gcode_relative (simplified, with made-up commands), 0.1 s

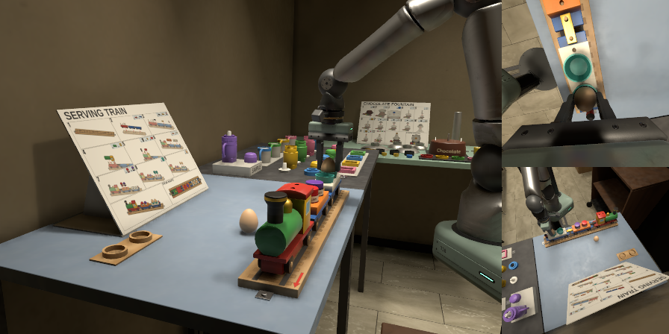R 355 -242 104, 0 -1 -100, 78 -63 0, 40. Camera 742 759 318, -16 -97 -20, -99 16 1

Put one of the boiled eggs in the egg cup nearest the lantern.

G91 G1 X0.0 Y0.2 Z0.6 A0.0 B0.0 C0.0 S54.8
